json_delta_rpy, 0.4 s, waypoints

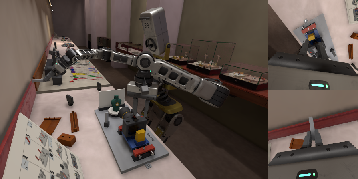R 735 -148 1056, 76 -1 -64, -2 -100 0, 12. L 381 380 1051, 0 0 -100, 76 -65 0, 30. Base. Camera 643 805 1354, -43 -82 -38, -89 44 7

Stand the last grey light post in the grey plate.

{"right": {"position": {"x": -1.4, "y": -0.1, "z": 1.1}, "rotation": {"roll": 0.0, "pitch": -0.1, "yaw": -0.1}, "grip": 0.00}, "left": {"position": {"x": -1.4, "y": 0.0, "z": 0.7}, "rotation": {"roll": 0.0, "pitch": -0.1, "yaw": 0.0}}, "base": {"forward": -58.6, "left": 0.0, "turn_left": -0.1}}
